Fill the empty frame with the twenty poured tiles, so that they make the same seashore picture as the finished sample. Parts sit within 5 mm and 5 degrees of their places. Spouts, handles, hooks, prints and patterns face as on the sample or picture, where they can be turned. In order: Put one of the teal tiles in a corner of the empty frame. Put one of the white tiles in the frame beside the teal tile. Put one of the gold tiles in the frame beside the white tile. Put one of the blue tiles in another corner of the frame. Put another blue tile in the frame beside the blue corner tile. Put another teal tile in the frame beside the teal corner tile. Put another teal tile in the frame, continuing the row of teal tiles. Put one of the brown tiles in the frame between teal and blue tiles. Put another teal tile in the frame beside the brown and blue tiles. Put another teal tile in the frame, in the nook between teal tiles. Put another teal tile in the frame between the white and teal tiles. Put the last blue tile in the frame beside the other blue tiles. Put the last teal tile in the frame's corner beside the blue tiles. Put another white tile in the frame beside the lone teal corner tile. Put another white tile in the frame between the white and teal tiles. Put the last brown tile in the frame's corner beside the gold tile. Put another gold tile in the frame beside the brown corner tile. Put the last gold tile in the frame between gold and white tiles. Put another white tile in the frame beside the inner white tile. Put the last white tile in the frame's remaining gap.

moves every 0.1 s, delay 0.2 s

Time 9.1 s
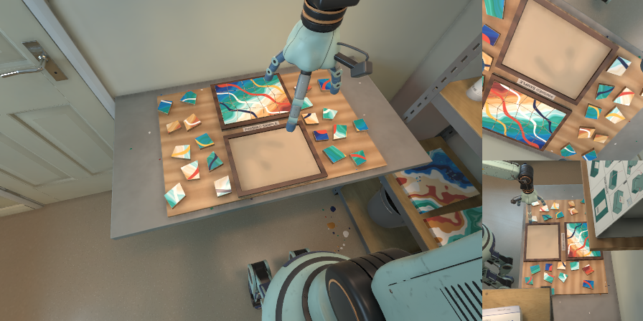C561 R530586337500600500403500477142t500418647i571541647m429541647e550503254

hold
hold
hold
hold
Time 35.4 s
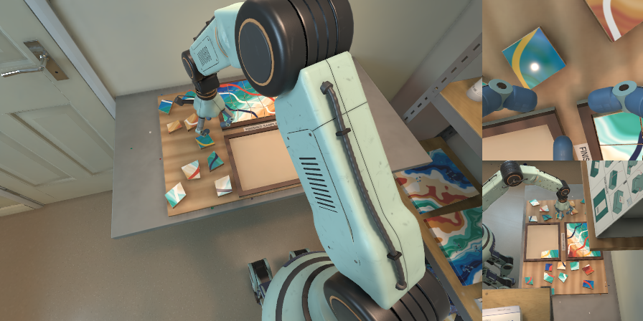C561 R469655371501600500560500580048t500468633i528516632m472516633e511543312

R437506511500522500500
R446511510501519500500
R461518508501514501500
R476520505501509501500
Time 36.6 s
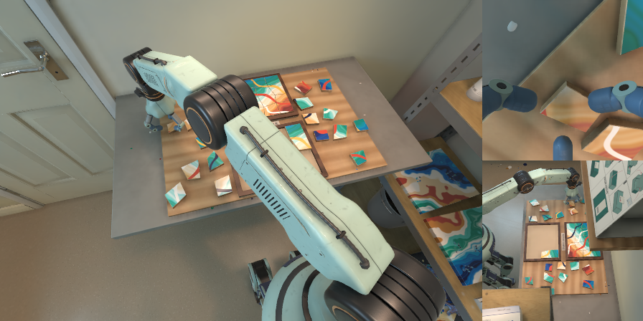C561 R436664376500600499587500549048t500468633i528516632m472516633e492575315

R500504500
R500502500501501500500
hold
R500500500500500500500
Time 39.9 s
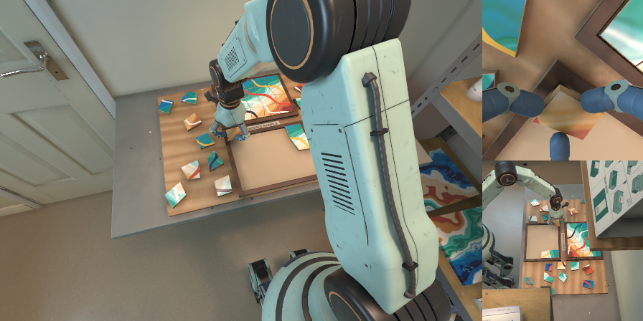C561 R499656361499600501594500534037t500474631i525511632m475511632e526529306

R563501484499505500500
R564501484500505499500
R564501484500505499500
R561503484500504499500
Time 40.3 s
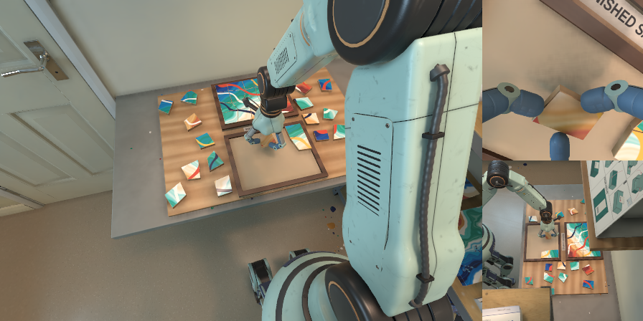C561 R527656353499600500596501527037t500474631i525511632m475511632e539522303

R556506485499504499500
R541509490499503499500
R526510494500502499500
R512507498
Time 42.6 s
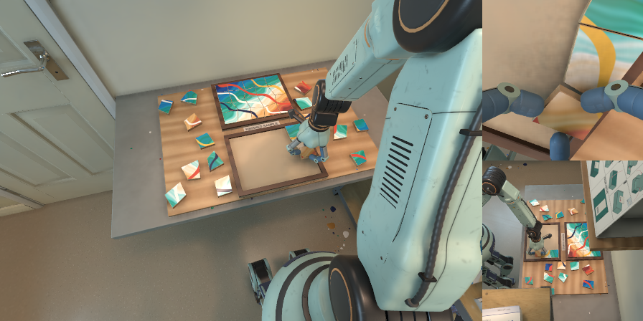C561 R554660347500600500598500520037t500474631i525511632m475511632e550521303

R500505500
R500506501
R501506501
R501505501
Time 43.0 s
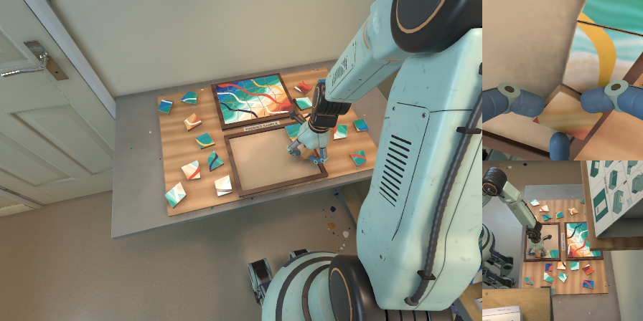C561 R554662347500600500598500518037t500474631i525511632m475511632e550523304

R501503501
hold
hold
hold
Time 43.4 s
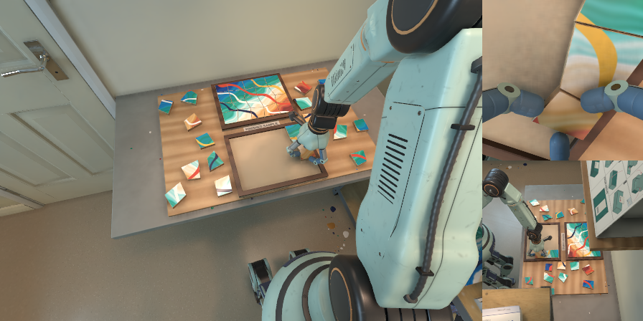C561 R554664347500600500598500518037t500474631i525511632m475511632e550524306

hold
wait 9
R499500500
R498500500t500499501i495500498m506500498
Rt500497501i499502499m502502499
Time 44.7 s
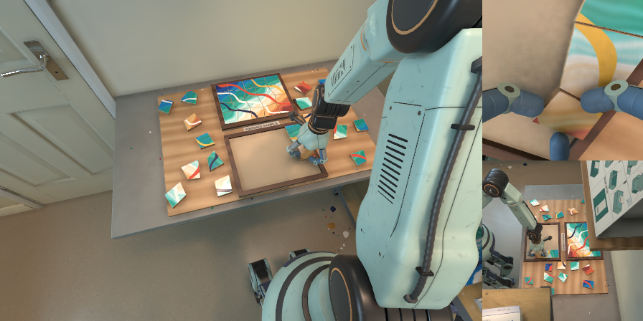C561 R554664347500600500598500518037t500474631i525511632m475511632e550524306

Rt500496502i501504501m499504501
R500498500i501504501
R500496500i502504501m498503501
R500494500t500499500i501502500m499501500
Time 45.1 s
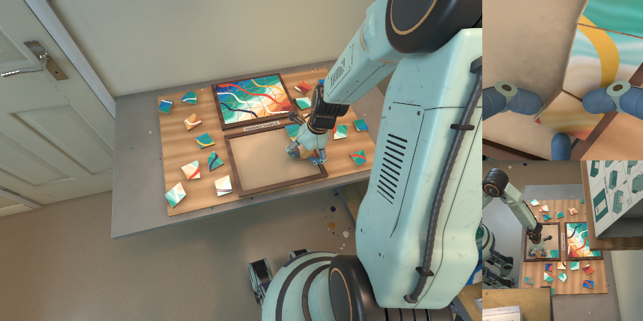C561 R554664347500600500598500518041t500471632i525513632m475514632e550524305

R500492500i501500500
hold
R500498499
hold
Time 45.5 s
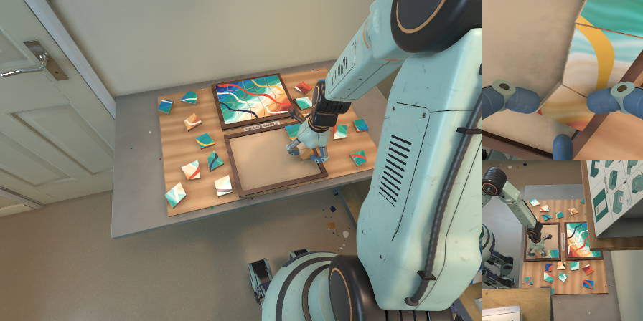C561 R554661347500600501598500518044t500470633i527515632m474515633e550522303

R500500500
R500499500t500497501i504503504m495503504
R502491502500495500500t500493506i505504506m494503506
R506484505500488500500t500494505i505503505
R511485509500477500500
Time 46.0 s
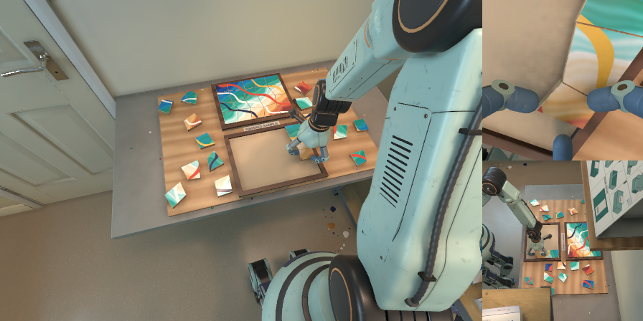C561 R554660347500600500598500519048t500469633i528516634m472516635e550522303

R515490514499467500500t500499501
R519496517499459500500
R521499519500454500500
R522500520500451500500
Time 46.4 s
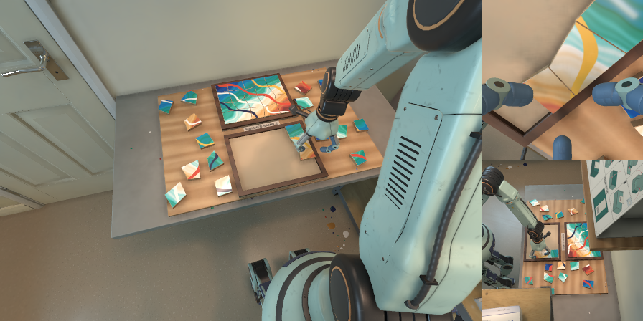C561 R560655353500600500579500562057t500464638i532518638m468518639e553521302

R522502520500452500500
R520505518500456500500
R517509515501461500500
R512514510501472500500
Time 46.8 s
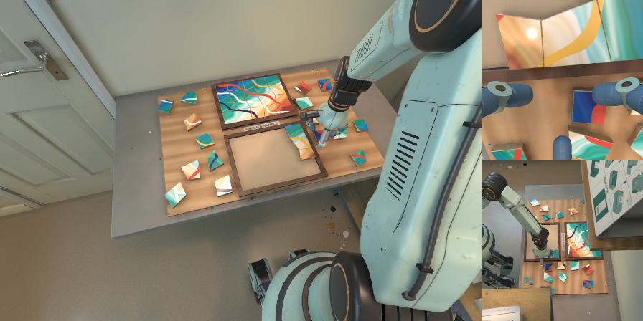C561 R568655360499600499528501596058t500463638i532518638m468518639e556524306

R508516506500483499500
R503511503
R501504501500498500500
R500500500
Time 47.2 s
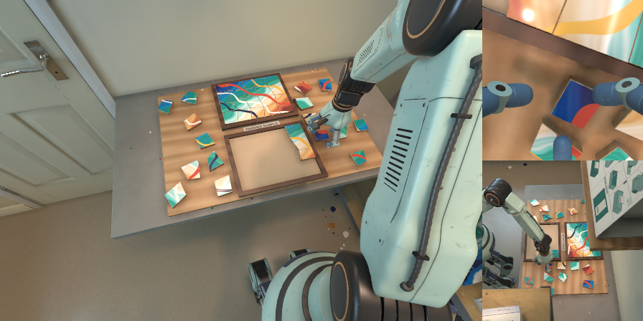C561 R573661364500600499492501600058t500463638i532518638m468518639e560529311

hold
hold
R500503500
R499507500501500499500
R499510500
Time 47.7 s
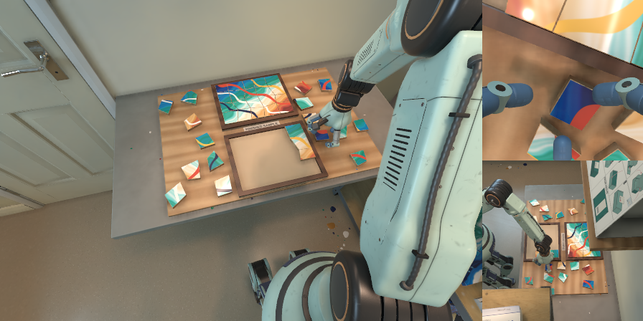C561 R573661364500600499491501600058t500463638i532518638m468518639e560530312

R500509500
R500506500
R500504500
hold
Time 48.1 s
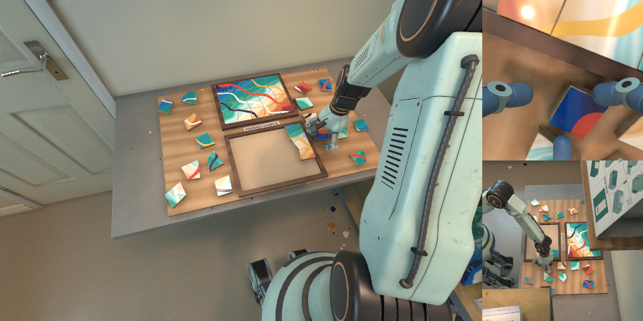C561 R573665364501600500491500600058t500463638i532518638m468518639e560531313

R500500500
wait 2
R500500501t500502498i495497494m505497494
Rt500509496i499499500m501500500
R500500501t500504498i496498499m504498499
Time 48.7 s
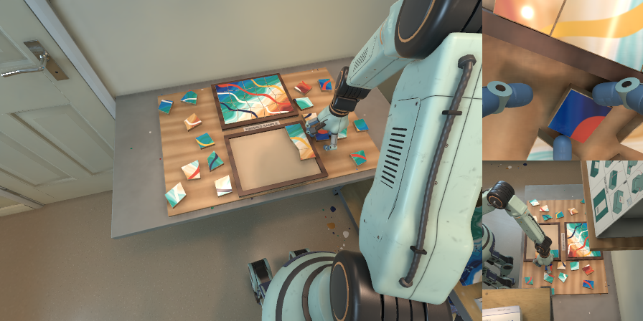C561 R573666364501600500491500600057t500463638i532518638m468518638e560532314

Rt500505498i494497499m506497499
Rt500503498i490495496m510495496
Rt500503499i492496497m508496497
Ri491497497m509497497
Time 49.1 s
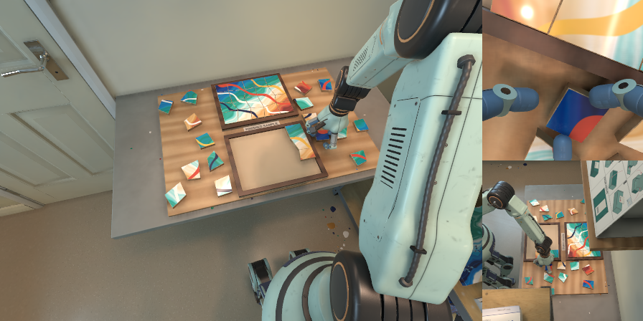C561 R573666365501600500491500600049t500469635i529516637m471516637e560532314

Rt500501500
hold
Rm509498497
hold
hold
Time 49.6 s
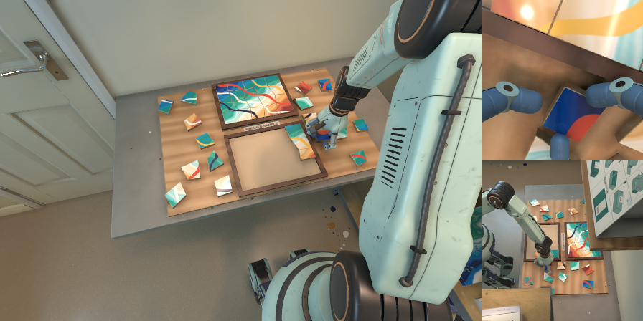C561 R573666365501600500491500600045t500473634i529513636m471514636e560532314

hold
R500496500
R498491500
R492482499
R482476498500499500500
R466479496500498500500
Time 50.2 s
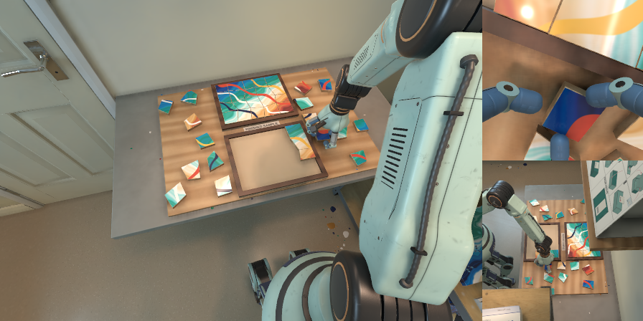C561 R572663364500600500491500600045t500473634i529513636m471514636e559530312

R451487495500498500500
R441494495500498500500
R436499494500497501500
R435500494500497501500
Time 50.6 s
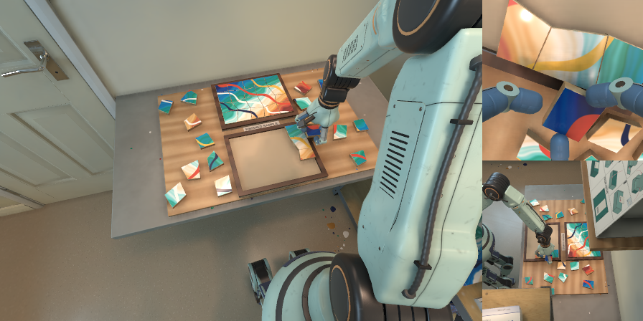C561 R559656363501600501489500599045t500473634i529513636m470514636e552525307

R433500494500497501500
R434500494
R435501494499498501500
R438503495499497501500
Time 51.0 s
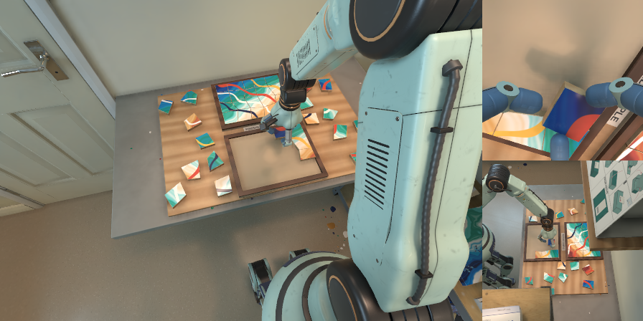C561 R527655360501600501484499599045t500473634i529513636m470514636e537525305

R444505495500497501500
R460508496
R476510498500499501500
R489507499
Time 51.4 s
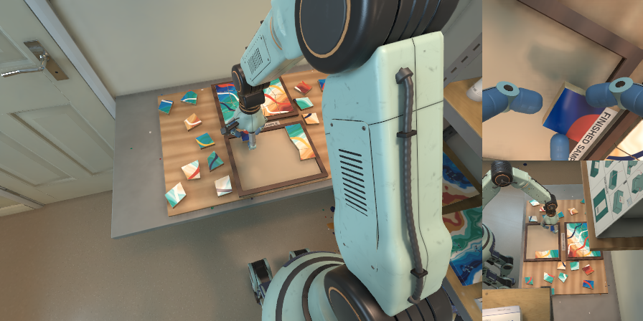C561 R504657358501600500481500598045t500473634i529513636m470514636e528527305

R497502500
hold
hold
hold
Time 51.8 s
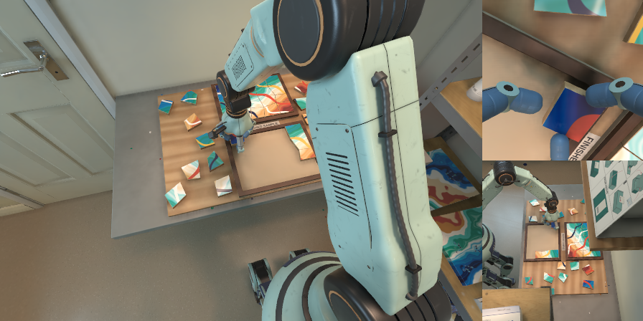C561 R497659357500600500480500598045t500473634i529513636m471514636e524530306

hold
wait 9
R500502501501500499500
R499504501501500498500
R499505500
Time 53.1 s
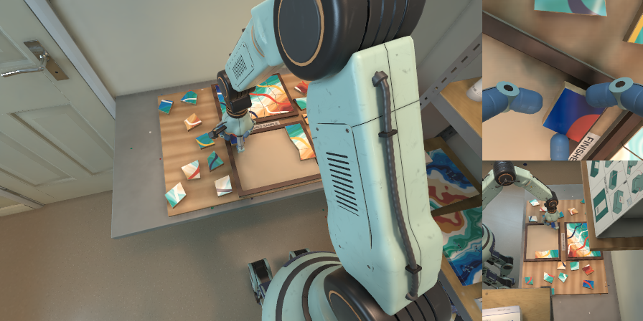C561 R498659357500600500480500598045t500473634i529513636m471514636e524530306

R500505500
R500505500
R499505501
R499506501
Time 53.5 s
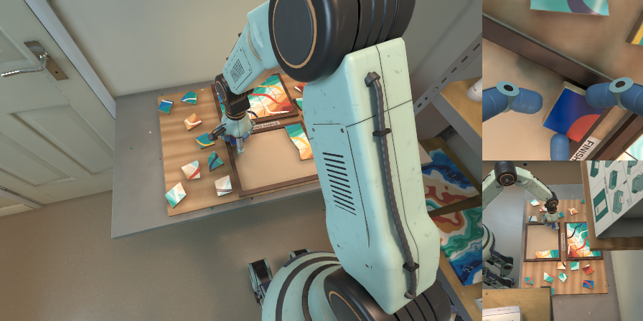C561 R497662357502600501480499598045t500473634i529513636m471514636e523531307

R499506500
hold
hold
R500501500
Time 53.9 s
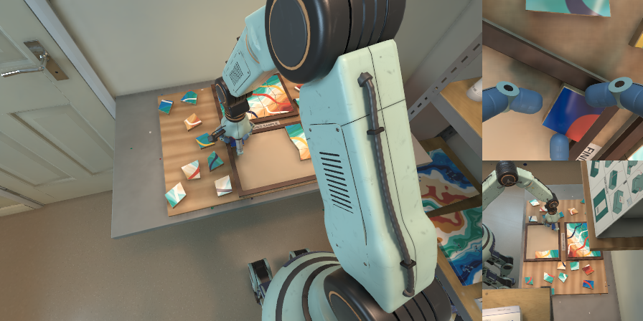C561 R497664357502600501480499598045t500473634i529513636m470513636e523533309

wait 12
Rt500500499
Ri493499498m508499498
R500501499t500496501i497502499m504501499
Rt500492504i501504501m499504501
R500500499t500492504i503505502m498504501
R500498499i503505502m498504501
R500496500m498504501
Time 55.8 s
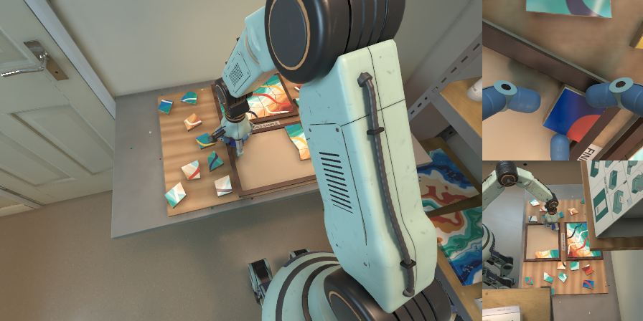C561 R497664357502600501480499598050t500467636i529515636m470515637e522532308

R500494500i501501500m499501500
R500493500
R500495500m500499500
hold
